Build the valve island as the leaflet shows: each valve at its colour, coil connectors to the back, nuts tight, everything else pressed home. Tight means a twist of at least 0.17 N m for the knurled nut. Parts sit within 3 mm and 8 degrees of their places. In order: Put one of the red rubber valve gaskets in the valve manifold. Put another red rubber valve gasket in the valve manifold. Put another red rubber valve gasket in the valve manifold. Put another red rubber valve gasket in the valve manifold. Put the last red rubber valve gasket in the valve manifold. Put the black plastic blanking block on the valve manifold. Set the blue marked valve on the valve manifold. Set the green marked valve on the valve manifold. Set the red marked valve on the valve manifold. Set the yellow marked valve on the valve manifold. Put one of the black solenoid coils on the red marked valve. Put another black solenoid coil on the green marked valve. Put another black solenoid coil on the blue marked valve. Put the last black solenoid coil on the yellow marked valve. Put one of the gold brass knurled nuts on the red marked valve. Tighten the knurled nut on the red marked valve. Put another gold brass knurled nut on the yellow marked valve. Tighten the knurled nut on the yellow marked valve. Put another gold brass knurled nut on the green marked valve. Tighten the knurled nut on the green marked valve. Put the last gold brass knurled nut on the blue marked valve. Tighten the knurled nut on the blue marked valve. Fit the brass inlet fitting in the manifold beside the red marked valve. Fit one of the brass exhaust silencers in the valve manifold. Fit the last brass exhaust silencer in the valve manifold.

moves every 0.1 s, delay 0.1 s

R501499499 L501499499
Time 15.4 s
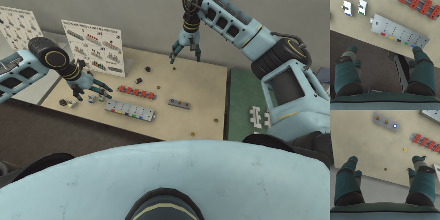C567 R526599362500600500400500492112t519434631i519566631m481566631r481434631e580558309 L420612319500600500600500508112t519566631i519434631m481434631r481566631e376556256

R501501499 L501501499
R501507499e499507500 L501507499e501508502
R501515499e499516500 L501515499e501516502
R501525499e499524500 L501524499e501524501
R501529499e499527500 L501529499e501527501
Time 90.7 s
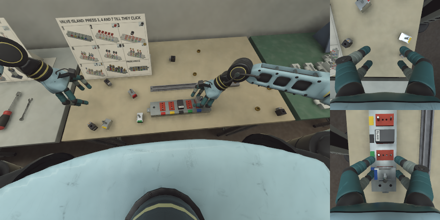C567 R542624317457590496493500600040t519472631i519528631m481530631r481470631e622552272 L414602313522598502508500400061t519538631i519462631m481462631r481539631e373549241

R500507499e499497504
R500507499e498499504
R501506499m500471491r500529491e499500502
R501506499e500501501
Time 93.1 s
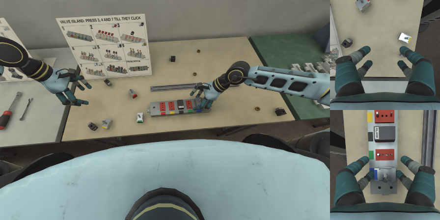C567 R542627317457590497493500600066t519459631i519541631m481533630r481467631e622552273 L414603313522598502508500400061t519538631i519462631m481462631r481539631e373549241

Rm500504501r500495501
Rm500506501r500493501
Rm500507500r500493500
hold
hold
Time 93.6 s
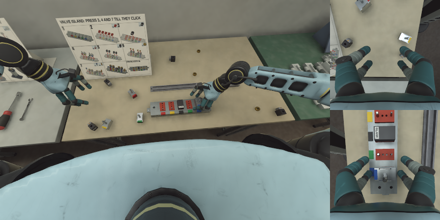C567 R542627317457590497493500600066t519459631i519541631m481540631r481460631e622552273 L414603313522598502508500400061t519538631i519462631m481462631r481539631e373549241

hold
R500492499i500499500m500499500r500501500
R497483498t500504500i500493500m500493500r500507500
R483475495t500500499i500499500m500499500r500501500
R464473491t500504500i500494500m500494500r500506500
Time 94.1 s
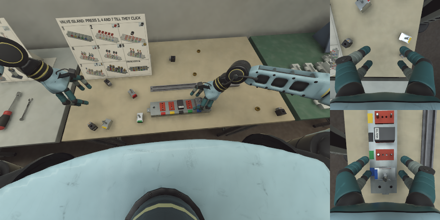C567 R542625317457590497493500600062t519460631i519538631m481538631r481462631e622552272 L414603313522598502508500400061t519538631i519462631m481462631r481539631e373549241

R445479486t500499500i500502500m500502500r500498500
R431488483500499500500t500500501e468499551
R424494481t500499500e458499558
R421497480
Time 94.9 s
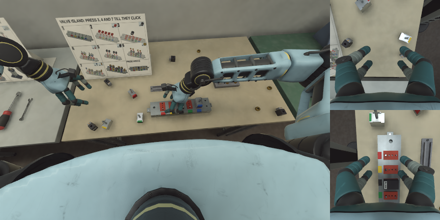C567 R504618308458591496492500600063t519460631i519539631m481539631r481461631e601552300 L414602313522598502508500400061t519538631i519462631m481462631r481539631e373549241

R422498479
R426498480
R436502482
R448506486501499502500
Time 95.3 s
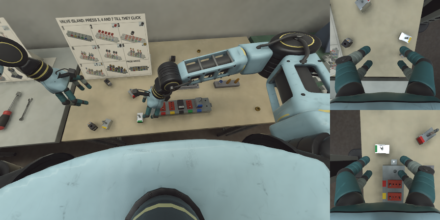C567 R476617302459591495491501600063t519460631i519539631m481539631r481461631e572555312 L414602313522598502508500400061t519538631i519462631m481462631r481539631e373549240

R467511491e465506503
R483512495
R495510498
hold
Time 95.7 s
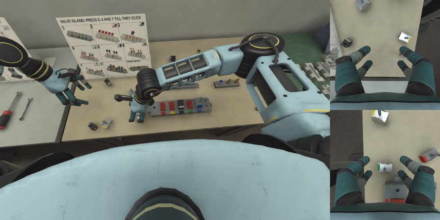C567 R466620299458591496490500600063t519460631i519539631m481539631r481461631e564556313 L414602313522598502508500400061t519538631i519462631m481462631r481539631e373549241

R501502499
hold
hold
hold
hold
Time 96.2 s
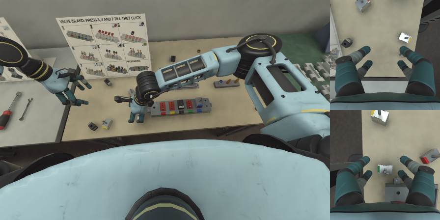C567 R465622299457590496490500600063t519460631i519539631m481539631r481461631e563557313 L414602313522598502508500400061t519538631i519462631m481462631r481539631e373549241

hold
hold
hold
R502500500
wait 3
R501499499
hold
R501500499500501500500
R500504499500503500500
R500510498500505500500
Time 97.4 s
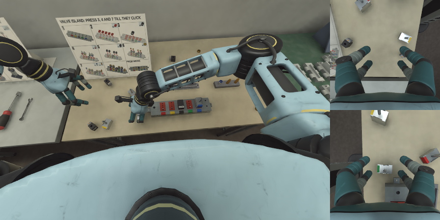C567 R465622299457590496490500600063t519460631i519539631m481539631r481461631e563557313 L414602313522598502508500400061t519538631i519462631m481462631r481539631e373549241

R500520498500506500500
R500529499
R500532499500503500500
R501530499
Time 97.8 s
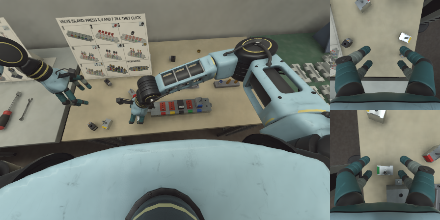C567 R465627299457590498495500600063t519460631i519539631m481539631r481461631e562560313 L414602313522598502508500400061t519538631i519462631m481462631r481539631e373549241

R501523499
R501516499
hold
hold
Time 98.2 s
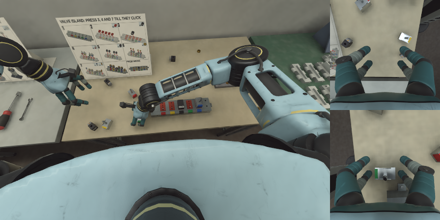C567 R465635299457591498497500600063t519460631i519539631m481539631r481461631e561564312 L414602313522598502508500400061t519538631i519462631m481462631r481539631e373549241

hold
hold
Rt500506500i500494500m500494500r500506500
Rt500501500i500498500m500498500r500502500
Rt500505499i500492499m500492499r500508499
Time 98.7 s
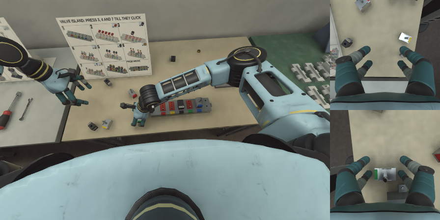C567 R465636299457590498497500600061t519461631i519539631m481538631r481461631e561564312 L414602313522598502508500400061t519538631i519462631m481462631r481539631e373549241

Rt500505500i500495500m500495500r500505500
Ri500495500m500495500r500505500
Rt500505500i500495500m500495500r500505500
Rt500501500i500499500m500499500r500501500
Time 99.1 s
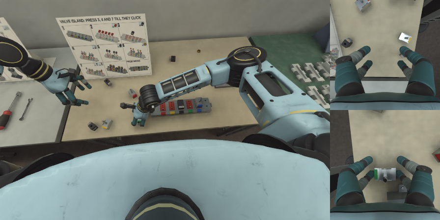C567 R465636299457590498497500600049t519467631i519532631m481533631r481468631e561564312 L414602313522598502508500400061t519538631i519462631m481462631r481539631e373549241

Rt500503499i500495499m500494499r500506499
Rt500506499i500490498m500489498r500511498
Rt500507498i500488497m500486497r500514497
hold
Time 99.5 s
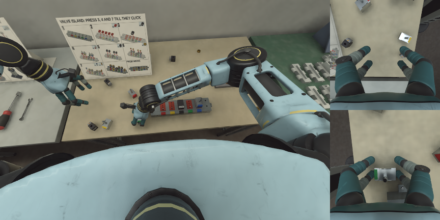C567 R465636299457590498497500600036t519473630i519525630m481531631r481469631e561564312 L414602313522598502508500400061t519538631i519462631m481462631r481539631e373549241

Rt500502500i500495499m500487498
Rt500496502i500508503m500496501r500503501
Rt500496502i500509503
Rm500495500r500504500
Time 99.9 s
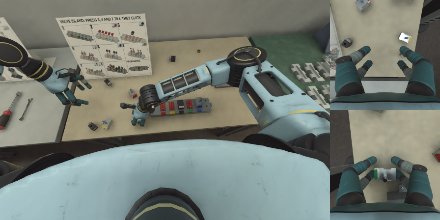C567 R465636299457590498497500600035t519473631i519524631m481532632r481469631e561564312 L414602313522598502508500400061t519538631i519462631m481462631r481539631e373549241

Rm500494500r500505500
Rm500493499r500506499
Rm500492499
Rm500492499r500507499
R501499499m500491499
R502492499r500508499
R506482500m500490498
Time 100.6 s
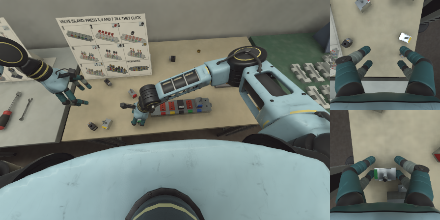C567 R465636299457590498497500600039t519472631i519528631m481531632r481469632e561564312 L414602313522598502508500400061t519538631i519462631m481462631r481539631e373549241

R519469504m500490498r500509498
R536461509m500489498r500510498
R555462514500499500500
R568469517m500489498r500511498
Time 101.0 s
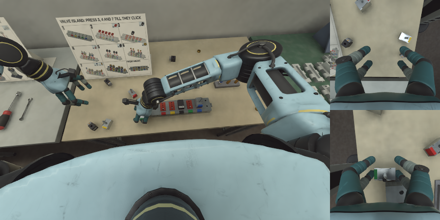C567 R474625301457590499497500600040t519472631i519528631m481531632r481469632e571558312 L414602313522597502508500400061t519538631i519462631m481462631r481539631e373549241

R576478519500498499500m500488498r500512498
R580486519500498499500m500488497
R582491520500498499500m500487497r500513497
R582494520500498499500e571488453
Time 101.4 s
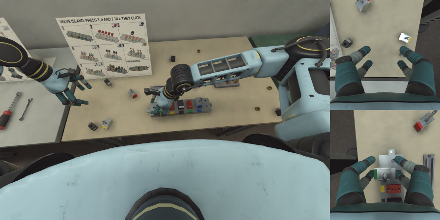C567 R494620307457590498495500600040t519472631i519528631m481530632r481469632e589554306 L414602313522597502508500400061t519538631i519462631m481462631r481539631e373549240

R581495519m500487497r500514497e564489448
R578497519500498499500m500486497
R568501516r500515497
R556506513m500486496r500516496
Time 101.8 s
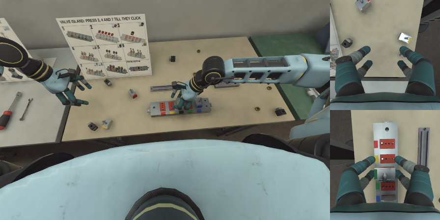C567 R519619313457590498493499600040t519472631i519528631m481530632r481469632e610551291 L414603313522597502508500400061t519538631i519462631m481462631r481539631e373549241

R537510508m500485496
R521512504r500517496
R509510501m500484496
Rr500517496
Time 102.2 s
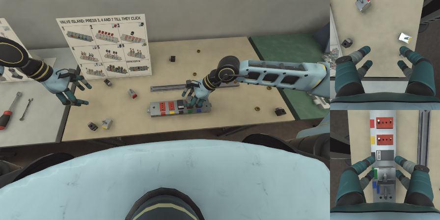C567 R530622316457590497493500600040t519472631i519528631m481530631r481469631e617551281 L414603313522598502508500400061t519538631i519462631m481462631r481539631e373549241

R501502500500500500500m500483496r500518496
hold
Rm500482496r500518495
Rr500519495
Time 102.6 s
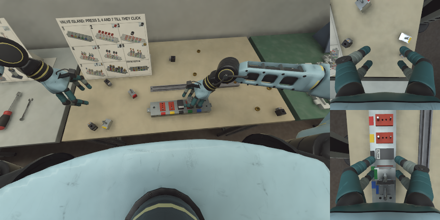C567 R530623316458590497493500600040t519472631i519528631m481530631r481470631e618552281 L414603313522598502508500400061t519538631i519462631m481462631r481539631e373549241

Rm500482495
Rm500481495r500520495
hold
Rm500480495
Rr500521495
Rm500479495
Rr500522494
hold
Rm500478494
R500499499r500523494
Rm500477494
hold
Rr500524493
Rm500476493
hold
Rm500475493r500525493
R500500499
R500502499m500474493
R500504498r500526492
R500506498m500474492
R500507499m500473492
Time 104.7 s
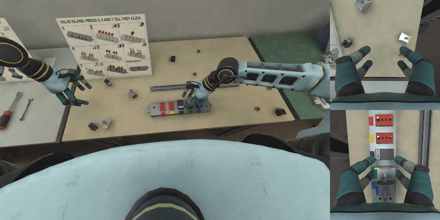C567 R530624316458591497493500600040t519472631i519528631m481530631r481470631e617552281 L414603313522598502508500400061t519538631i519462631m481462631r481539631e373549241

R501507499r500527492
R501507499
R501507499m500472492
R501507499m500472491r500528491
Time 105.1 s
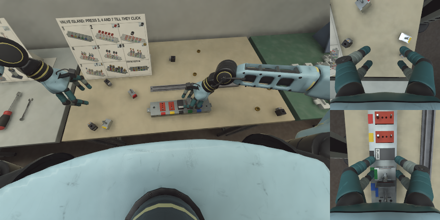C567 R530626316457590497493500600040t519472631i519528631m481530631r481470631e617552281 L414603313522598502508500400061t519538631i519462631m481462631r481539631e373549241

R501506499
R501505499m500471491
Rr500529491
hold
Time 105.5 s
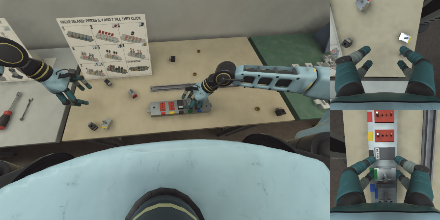C567 R530627316458591497493500600040t519472631i519528631m481530631r481470631e617553282 L414603313522598502508500400061t519538631i519462631m481462631r481539631e373549241

Rm500470490
Rr500530491
Rr500530490
Rm500469490
R501502499t500487500i500512500m500481494r500519495
R501500499t500486500i500514500m500484496r500515496
R501499499m500486496r500513497
Rm500488497r500511497
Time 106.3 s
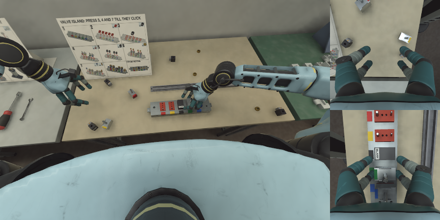C567 R530627316458591497493500600061t519461631i519538631m481530631r481470631e617553282 L414603313522598502508500400061t519538631i519462631m481462631r481539631e373549241

Rm500490497r500510498
Rm500492498r500508498
Rm500494498r500506498
Rm500496499r500504499
Rm500498499r500502499
Rm500500499r500499500
Rm500501500r500498500
R500499499m500503500r500496500
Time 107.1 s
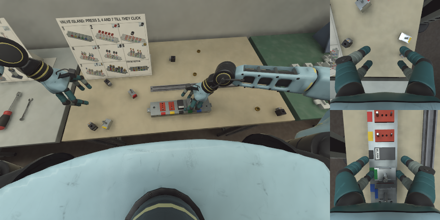C567 R530627316458591497493500600067t519458631i519541631m481533630r481468630e617553281 L414603313522598502508500400061t519538631i519462631m481462631r481539631e373549241

R500499499m500504501r500495501
Rm500506501r500493501
Rm500507501r500493501
Rr500495500
hold
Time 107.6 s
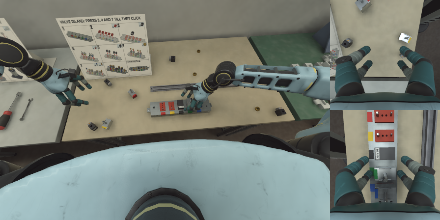C567 R530627316458591497493500600067t519458631i519541631m481538631r481461631e617553282 L414603313522598502508500400061t519538631i519462631m481462631r481539631e373549241

hold
R501492499 L507501503500498499500t500501500i500499500m500499500r500501500
R503483500500501500500 L514503507500494498500
R513471504500504498500 L528506516501488496500
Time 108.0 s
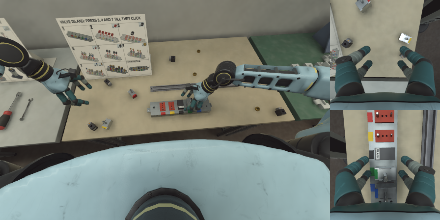C567 R530625316458591497493500600067t519458631i519542631m481541631r481459631e617552281 L415603314523597502510500400062t519539631i519461631m481461631r481539631e373550242

R526463509500509496500 L541509524501483494500
R542462514500514494500 L552512531502479493500
R555465519500518492500 L559513536503476492500e510516541
R563469522499520491500 L562514537504474491500e513516542
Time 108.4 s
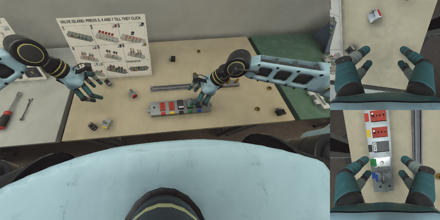C567 R541614320462593502505500600067t519458631i519542631m481541631r481459631e622549273 L429607322528596508529500404062t519539631i519461631m481461631r481539631e375554252

R567470523498521491500 L563515538505473491500
R566472523498521491500 L561518536506474491500
R563473522498520491500 L556522533506477492500
R555478519498518491500 L545526526505482494500
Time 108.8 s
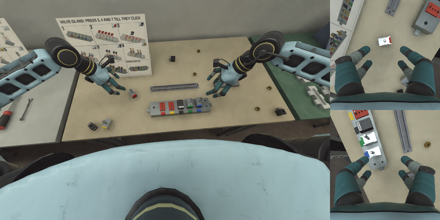C567 R559606326470595507524500597067t519458631i519542631m481541631r481459631e625548265 L446611333532593519552500415062t519539631i519461631m481461631r481539631e379558262

R546483516498515493500 L532528518504487496500
R533492511498511494500 L518525510503492497500
R521498507499507496500 L508520504
R511501503
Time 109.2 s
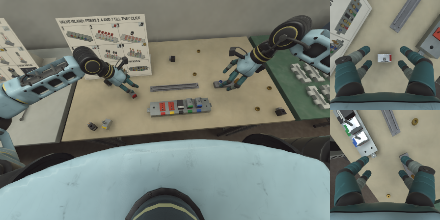C567 R573602331478597509539500592067t519458631i519542631m481541631r481459631e625547261 L456619339532591526563500423062t519539631i519461631m481461631r481539631e384564270

hold
hold
hold
R500500499
L500500499
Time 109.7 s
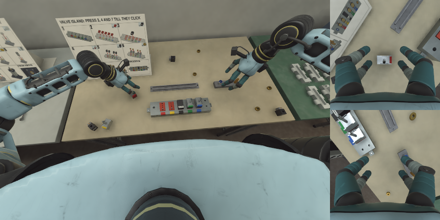C567 R575602332480598509541500591067t519458631i519542631m481541631r481459631e626548261 L457622339533590527564500423062t519539631i519461631m481461631r481539631e384565270

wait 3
L499500499
R499500499 L498500499
hold
hold
R499499499
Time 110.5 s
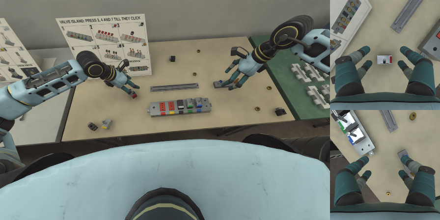C567 R575602332480598509541500591067t519458631i519542631m481541631r481459631e626548261 L456622339533590527564500423062t519539631i519461631m481461631r481539631e384566270

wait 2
L499505500
L499511500500499500500
L499521500
L499529500
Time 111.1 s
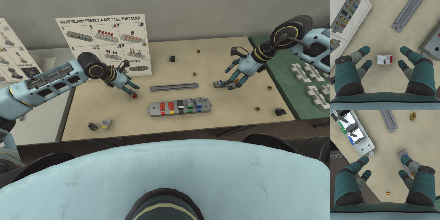C567 R575602332480598509541500591067t519458631i519542631m481541631r481459631e626548261 L456624339533590528564500424062t519539631i519461631m481461631r481539631e384566270

L500531499
L500530499e504508502
L500522499
L499516499
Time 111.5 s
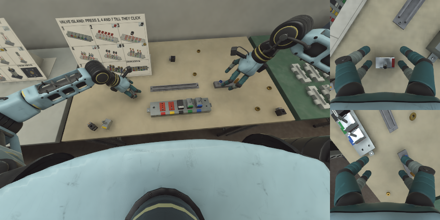C567 R575602332480598509541500591067t519458631i519542631m481541631r481459631e626547261 L456633339533590527565500424062t519539631i519461631m481461631r481539631e386569270

hold
hold
hold
L500500499
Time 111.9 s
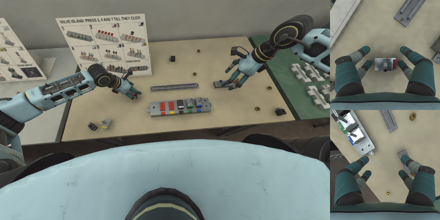C567 R575602332480598509541500591067t519458631i519542631m481541631r481459631e626547261 L456636339532590528565500424062t519539631i519461631m481461631r481539631e386570270

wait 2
Lt500489500i500511500m500511500r500489500
Lt500497500i500505500m500505500r500495500
Lt500497500i500504500m500504500r500496500
Lt500495500i500505500m500505500r500495500
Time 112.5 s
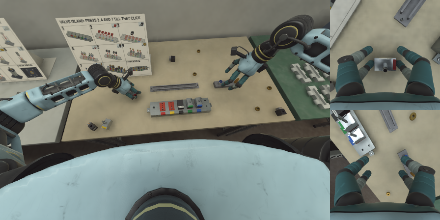C567 R575602332480598509541500591067t519458631i519542631m481541631r481459631e626547261 L456636339532590528565500424052t519534631i519467631m481467631r481534631e386570270

Lt500495500
Lt500495500i500505500r500495500
Lt500499499
Lt500496499i500507499m500509499r500491499
Lt500493498i500511497m500514497r500486497
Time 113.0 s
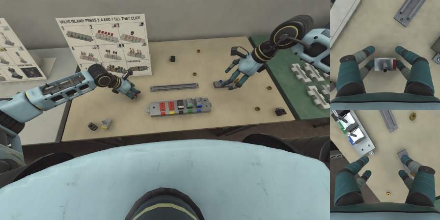C567 R575602332480598509541500591067t519458631i519542631m481541631r481459631e626548261 L456636339532590528565500424042t519529631i519471631m481469631r481532631e386570270

hold
Lt500502501i500496501m500503500r500496500
hold
Lm500504500r500495500
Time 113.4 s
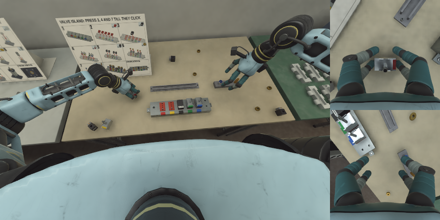C567 R575602332480598509541500591067t519458631i519542631m481541631r481459631e626547261 L456636339532590528565500424028t519524630i519480629m481470631r481531631e386570270

hold
Lm500506499r500493499
L501496498
L503489497500501500500m500507499r500492499
L513481492500505500500
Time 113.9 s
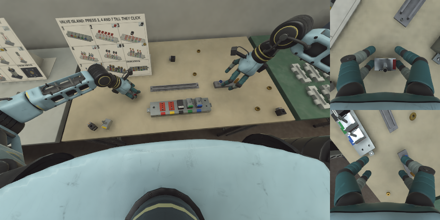C567 R575602332480598509541500591067t519458631i519542631m481541631r481459631e626547261 L456636339532590528565500424040t519528631i519472631m481469631r481531632e386570270

L528474483500511500500m500508499r500491499
L544472474500518500500r500491498
L556472468500523500500m500509499r500490498
L563473465500525500500m500510499
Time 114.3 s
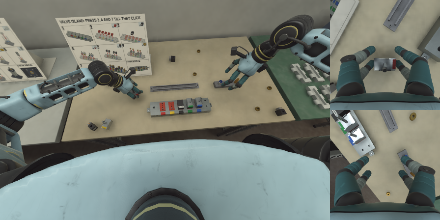C567 R575602332480598509541500591067t519458631i519542631m481541631r481459631e626547261 L463630335535590525558500418040t519528631i519472631m481469631r481531632e387569272

L566475463500526500500m500511498r500490498e525500530
L566476463500526500500r500489498
L564479463500526500500m500512498
L557487467500524500500
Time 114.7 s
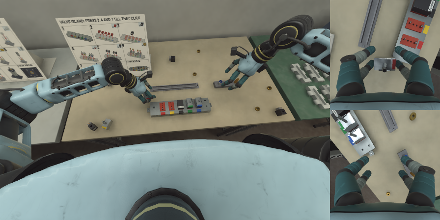C567 R575602332480598509541500591067t519458631i519542631m481541631r481459631e625547261 L486621323540591513530501405040t519528631i519472631m481469632r481530631e396569283

L547499472500520500500m500513497r500488497
L533509480499514499500r500487497
L518514488499508499500m500514497
L507512494m500514497
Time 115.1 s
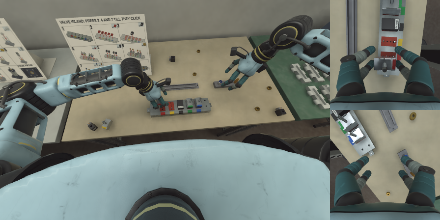C567 R575603332480598509541500591067t519458631i519542631m481541631r481459631e625548261 L499620315542591505511500401040t519528631i519472631m481469632r481530631e403571288

Lm500515497r500486497
L500503498
Lm500516496r500485496
hold
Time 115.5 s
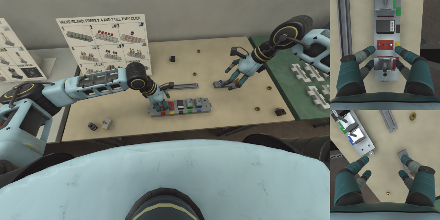C567 R575602332480598509541500591067t519458631i519542631m481541631r481459631e625548261 L501623313542591503508500400040t519528631i519472631m481469632r481530631e405573288

Lm500517496r500484496
hold
Lm500517496r500483496
Lm500518496
Lm500518495r500482496
Lm500519495
hold
Lm500519495r500481496
L499500499m500520495
L499502499r500480495
L499504499501499500500
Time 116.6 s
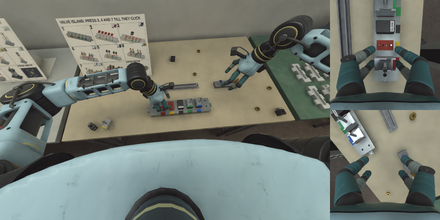C567 R575602332480598509541500591067t519458631i519542631m481541631r481459631e625548261 L502623313542590503508500400040t519528631i519472631m481470631r481531631e405573288

L499506499m500521494r500479495
L499507499
L499507499500500500500m500522494r500478495
L499507499r500478494
